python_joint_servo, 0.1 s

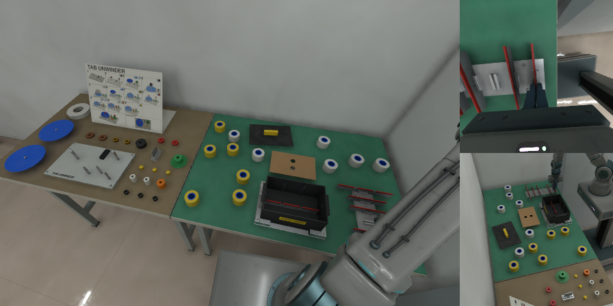R joints 40 38 -11 132 35 13 11, 297 -277 832, 1 0 -100, -100 6 -1, 2. Torso joints 563. Base. Camera 0 163 1571, 64 11 -76, 17 -99 0
arm.servo_j([0.694, 0.662, -0.196, 2.302, 0.612, 0.220, 0.187])
arm.gripper.move(0.002)
torso.move(0.563)
base.move(0.000, 0.000, 0.000)

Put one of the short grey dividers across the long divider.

arm.servo_j([0.674, 0.638, -0.219, 2.307, 0.598, 0.242, 0.192])
arm.gripper.move(0.000)
